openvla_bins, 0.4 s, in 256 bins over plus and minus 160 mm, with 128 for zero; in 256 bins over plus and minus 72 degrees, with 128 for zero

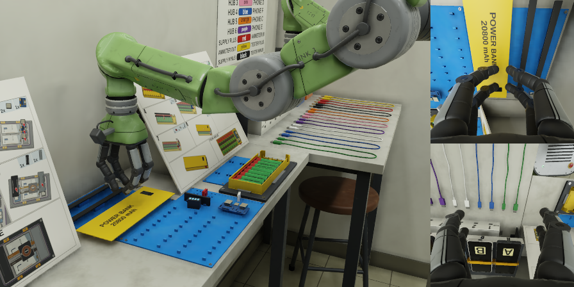R 225 -150 1359, -3 95 32, -32 29 -90, 126, tips 18 -74 147, 18 74 147, -18 74 147, -18 -75 146. L -181 80 915, -1 95 32, -91 -14 39, 11, tips 19 13 147, 18 -14 147, -18 -14 147, -18 14 146. Base. Camera 420, 3 -95 -31

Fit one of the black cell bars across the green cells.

128 128 128 128 128 128 255 128 128 128 128 128 128 128 128 128 128 128 128 97 127 133 127 128 128 18 128 128 128 128 128 128 128 129 128 128 128 128 128 128 128
